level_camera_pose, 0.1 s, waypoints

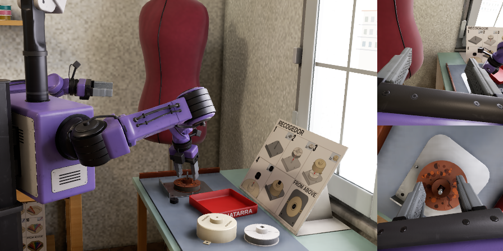R 9 548 1604, 16 94 30, 89 0 -45, 55. L -307 269 1801, 98 7 16, 15 12 -98, 94. Base. Camera 1313, 1 22 98, 100 -2 0
R502637651516594530589500455055 L423567700598507516515512402094 B500500500

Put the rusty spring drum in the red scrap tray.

R502640651516594531589500454055
